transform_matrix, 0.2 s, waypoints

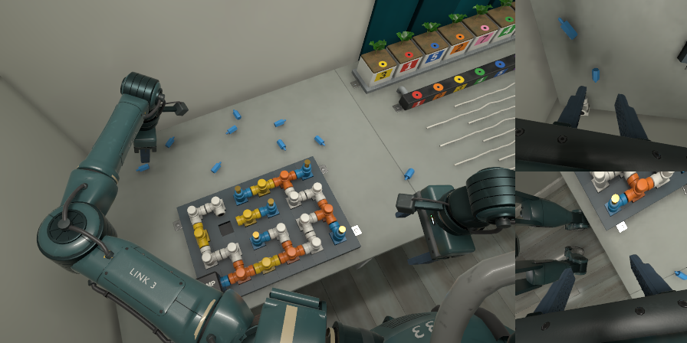R 295 18 165, -5 20 -98, 95 30 1, 80. L 400 628 110, -15 30 -94, -90 -45 0, 42. Base. Camera 81 223 798, 41 15 -90, 23 -97 -6
right matrix: -0.295 0.954 -0.053 0.295 0.932 0.300 0.203 0.018 0.210 0.010 -0.978 0.165; gripper: 0.080
left matrix: 0.421 -0.895 -0.146 0.400 -0.845 -0.445 0.297 0.628 -0.331 -0.002 -0.944 0.110; gripper: 0.042
base: 0.000 0.000 0.000

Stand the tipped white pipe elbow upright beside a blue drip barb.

right matrix: -0.295 0.954 -0.054 0.295 0.932 0.300 0.203 0.018 0.209 0.010 -0.978 0.165
left matrix: 0.475 -0.858 -0.195 0.388 -0.792 -0.514 0.330 0.681 -0.384 -0.002 -0.923 0.098
